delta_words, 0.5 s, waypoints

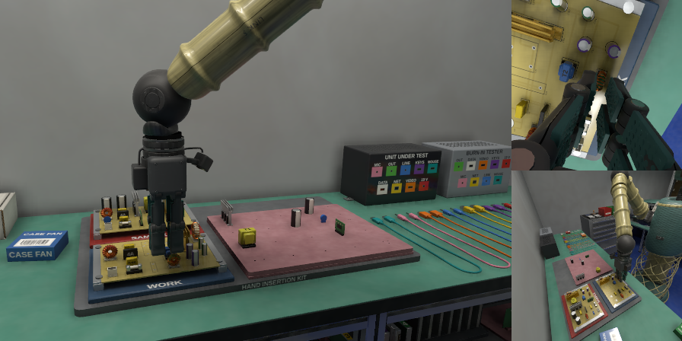R -140 274 642, 0 100 0, 37 0 -93, 13. Camera 359, 1 23 97, 100 -3 0

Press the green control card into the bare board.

R right 87 up 6 away 53 ccw 26 open 19
